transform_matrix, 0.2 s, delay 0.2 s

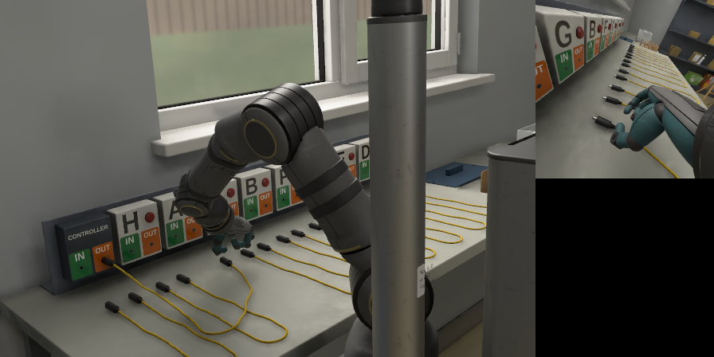R 513 -100 38, 44 -10 -89, -24 -97 -1, 11, tips 14 23 90, 14 56 92, 5 37 62. Base. Camera -376 628 487, 70 -67 -25, -70 -71 -6
matrix: 0.866 -0.242 0.438 0.513 -0.218 -0.970 -0.104 -0.100 0.450 -0.005 -0.893 0.038; gripper: 0.011; thumb: 0.014 0.023 0.090; index: 0.014 0.056 0.092; middle: 0.005 0.037 0.062
base: 0.000 0.000 0.000

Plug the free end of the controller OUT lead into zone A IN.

matrix: 0.863 -0.251 0.438 0.510 -0.226 -0.968 -0.110 -0.104 0.452 -0.004 -0.892 0.028; index: 0.014 0.056 0.091; middle: 0.005 0.037 0.061
